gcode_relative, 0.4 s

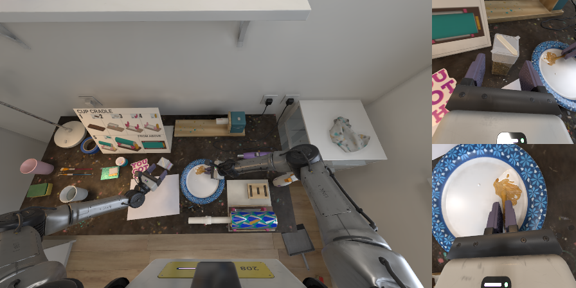R 371 46 28, 3 73 -68, 100 -5 -1, 9. L 368 309 84, 84 -44 -33, -46 -89 0, 66. Base. Head 0 69. Camera 216 0 864, 36 0 -93, 0 -100 0

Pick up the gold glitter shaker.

T1 G91 G1 X0.1 Y0.2 Z1.9 A0.0 B0.0 C0.0 S18.7
T2 G91 G1 X2.0 Y-1.0 Z-3.0
